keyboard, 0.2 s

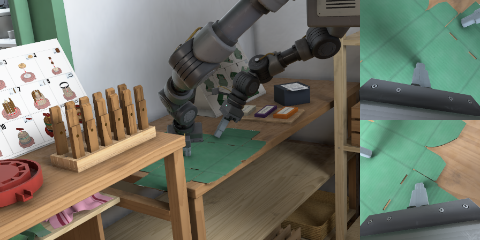R 81 583 1743, -56 83 -8, -15 0 99, 0. L -33 583 1585, 1 85 53, 100 1 -2, 0. Base. Camera 1331, -3 28 96, 100 10 0

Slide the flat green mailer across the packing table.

R> d2 f1 w2 L> d2 r1 w4
